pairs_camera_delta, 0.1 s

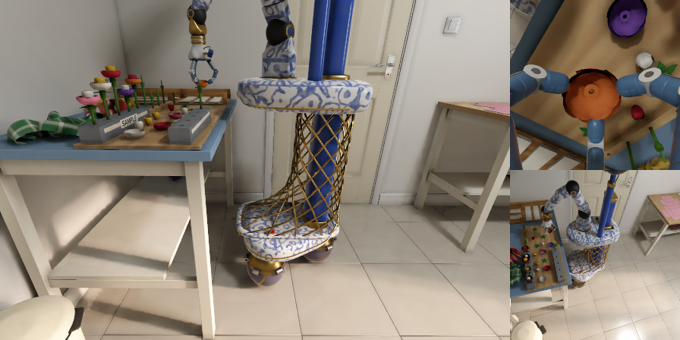R -231 -372 1070, -2 92 39, -98 5 -17, 47, tips 0 -34 135, 26 15 133, -25 16 133. Base. Camera 1015, 1 -92 -39

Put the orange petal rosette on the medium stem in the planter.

position x=+7 y=-2 z=-56 rotation rx=-0.2 ry=+0.0 rz=-0.3 grip=-14 thumb thumb_x=+0 thumb_y=+5 thumb_z=-2 index index_x=-6 index_y=-4 index_z=-3 middle middle_x=+5 middle_y=-4 middle_z=-2
